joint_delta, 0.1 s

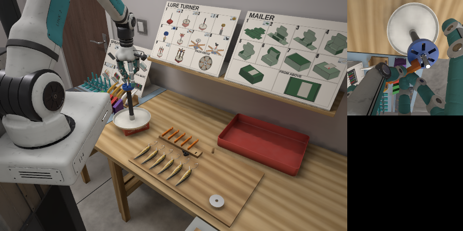R joints -81 35 94 5 51 -109, 131 573 1088, -6 1 -100, -99 -12 6, 2, tips 0 -9 145, 89 -29 145, 5 6 147, -6 6 148, -94 -31 144. Torso joints 835. Base. Camera 420 -452 1561, -6 83 -56, 100 7 -1

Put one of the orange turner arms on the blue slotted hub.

R500503500500497500498t499514491i500500500m488485488r511489490l500500500 B500500500
